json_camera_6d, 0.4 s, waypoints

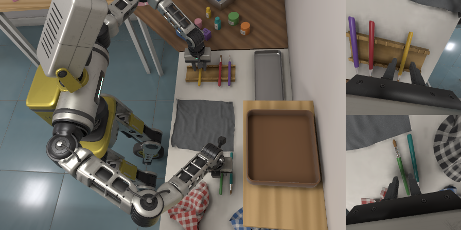R 185 224 1203, 27 45 85, 96 -2 -29, 26. L 125 -216 1426, 17 45 87, -98 -1 20, 35. Base. Camera 1222, -17 -45 -88
{"right": {"position": [0.185, 0.224, 1.203], "rotation": [0.119, -0.892, 0.435, 0.956, -0.016, -0.294], "gripper": 0.026}, "left": {"position": [0.125, -0.216, 1.426], "rotation": [-0.103, 0.891, -0.442, -0.980, -0.014, 0.200], "gripper": 0.035}, "base": [0.000, 0.000, 0.000]}

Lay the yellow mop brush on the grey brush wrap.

{"right": {"position": [0.190, 0.234, 1.222], "rotation": [0.119, -0.892, 0.436, 0.955, -0.016, -0.295], "gripper": 0.026}, "left": {"position": [0.128, -0.206, 1.444], "rotation": [-0.102, 0.894, -0.435, -0.981, -0.017, 0.195], "gripper": 0.035}, "base": [0.000, 0.000, 0.000]}
